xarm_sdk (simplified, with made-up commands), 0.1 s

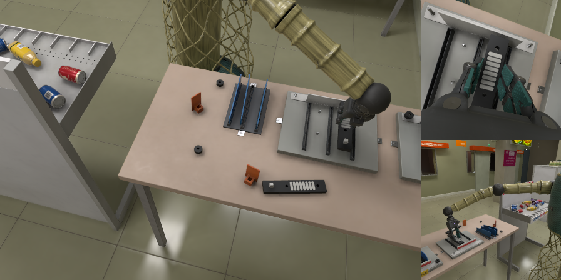R 953 -65 87, -29 31 -90, 73 68 0, 41. Base. Camera 1289 -841 990, -47 31 -83, 54 84 1
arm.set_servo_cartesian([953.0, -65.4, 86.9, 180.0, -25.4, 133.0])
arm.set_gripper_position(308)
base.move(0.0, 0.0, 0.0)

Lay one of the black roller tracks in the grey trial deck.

arm.set_servo_cartesian([954.5, -68.6, 74.5, 179.6, -24.8, 132.9])
arm.set_gripper_position(238)
